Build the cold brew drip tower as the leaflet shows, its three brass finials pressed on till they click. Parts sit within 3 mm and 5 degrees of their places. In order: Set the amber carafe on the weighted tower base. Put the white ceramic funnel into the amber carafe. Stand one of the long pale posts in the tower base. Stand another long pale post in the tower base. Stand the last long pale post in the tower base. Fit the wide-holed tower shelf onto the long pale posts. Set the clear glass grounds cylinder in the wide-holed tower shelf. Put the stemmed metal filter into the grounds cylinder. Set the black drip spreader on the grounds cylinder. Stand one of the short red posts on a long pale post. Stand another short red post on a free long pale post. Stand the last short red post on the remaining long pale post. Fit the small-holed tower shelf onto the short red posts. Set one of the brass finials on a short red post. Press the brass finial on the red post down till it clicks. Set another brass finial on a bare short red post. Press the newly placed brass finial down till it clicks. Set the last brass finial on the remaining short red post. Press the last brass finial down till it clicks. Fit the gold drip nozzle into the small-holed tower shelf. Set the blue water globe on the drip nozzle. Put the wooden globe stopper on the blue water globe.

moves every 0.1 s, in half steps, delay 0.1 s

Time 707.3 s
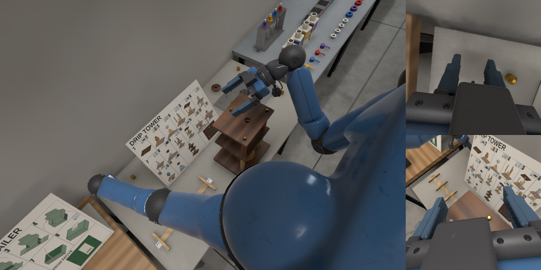C560 R506650363418553479475500597094e589679336 L367736321469591526563500578041e456654279

hold
hold
L518496514
L537494529
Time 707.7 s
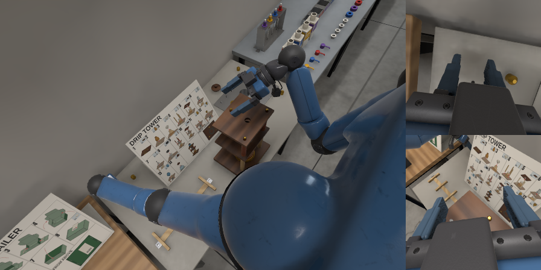C560 R506650363418553479475500597094e589679336 L367735321469591526563500578041e455654279

L556488543
L567480554
L565490553
L551504541
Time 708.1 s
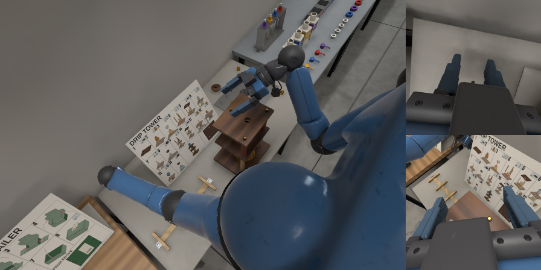C560 R505650363418553479475500597094e589679336 L378733330469591526563500578041e467663280

L528520524
L510530510
L502522501
hold
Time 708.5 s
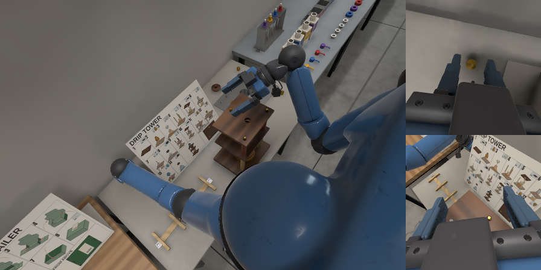C560 R506650363418553479475500597094e589679336 L385736336469591526563500578041e472666282

hold
hold
L504514497499500502500
L505530496
